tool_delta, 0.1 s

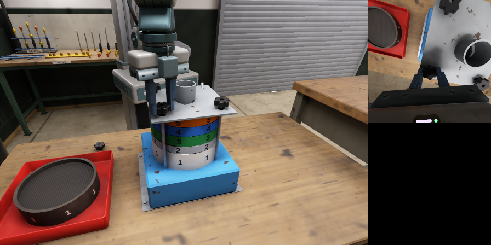R -48 188 398, 0 100 0, 83 0 56, 33. Base. Camera 461, 0 50 87, 100 -1 0

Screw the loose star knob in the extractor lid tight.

R501500498501501512512 B500500500
